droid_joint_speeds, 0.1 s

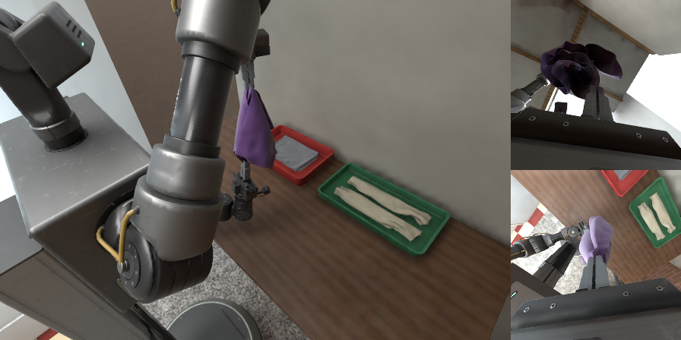R joints 144 -6 -116 83 -65 57 -61, 470 12 1437, 0 0 -100, 87 -49 0, 2. L joints 7 -9 -23 67 -16 91 -27, 444 43 1162, 22 0 98, 24 97 -6, 2. Torso joints 935. Base. Camera 54 -508 1755, 45 58 -68, 73 -67 -9

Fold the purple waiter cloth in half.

[-0.01, 0.03, 0.00, 0.03, 0.00, -0.02, 0.00, 1.00, 0.02, 0.07, -0.03, 0.04, 0.03, -0.03, -0.04, 1.00, 0.000, 0.000, 0.000, 0.00]
